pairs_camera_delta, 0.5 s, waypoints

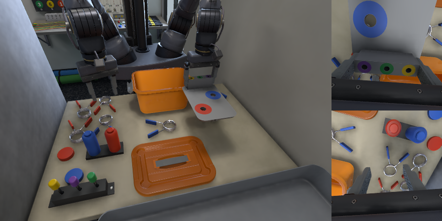R -210 -58 600, -1 76 65, -85 33 -41, 62. L 136 -118 708, -1 77 64, -98 13 -17, 103. Base. Camera 557, 1 -77 -64

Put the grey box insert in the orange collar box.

R: position x=+7 y=+52 z=-7 rotation rx=+0.0 ry=-3.8 rz=-3.3 | L: position x=-33 y=-50 z=+45 rotation rx=-0.3 ry=+35.3 rz=+29.6 grip=-10 | base forward=+0 left=+0 turn_left=+0.0
